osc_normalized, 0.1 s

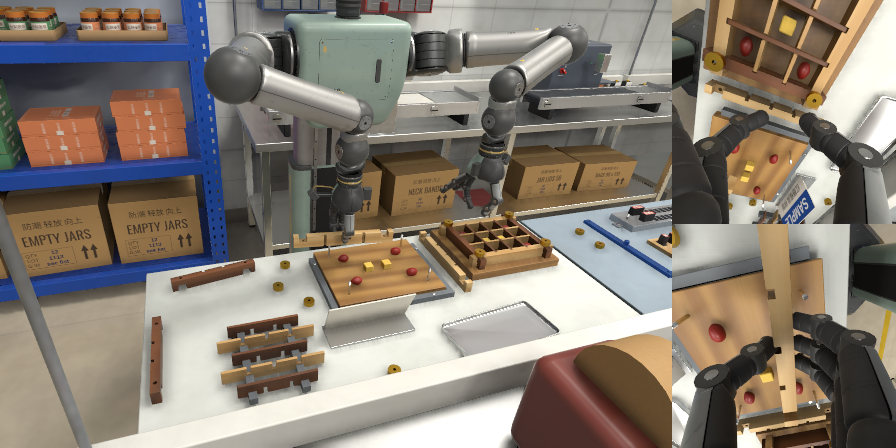R 336 -79 115, -7 0 -100, -99 12 7, 12, tips 0 -15 144, 23 14 146, 0 14 146, -23 14 146. L 378 275 171, 0 -1 -100, 95 30 0, 28, tips 0 24 145, 23 -101 131, 0 -22 147, -23 -103 129. Base. Camera 1255 -424 713, -82 29 -50, 31 95 4

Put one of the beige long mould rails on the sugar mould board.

[-0.058, 0.122, -0.002, -0.003, 0.000, 0.054, 1.00, 0.000, 0.000, 0.000, 0.000, 0.000, 0.000, 0.000, 0.000, 0.000, 0.000, 0.000, 0.000, 0.000, 0.000, 0.000, 0.000, 0.000, 0.000, 0.55, 0.000, 0.000, 0.000, 0.000, 0.000, 0.000, 0.000, 0.000, 0.000, 0.000, 0.000, 0.000, 0.000, 0.000, 0.000]
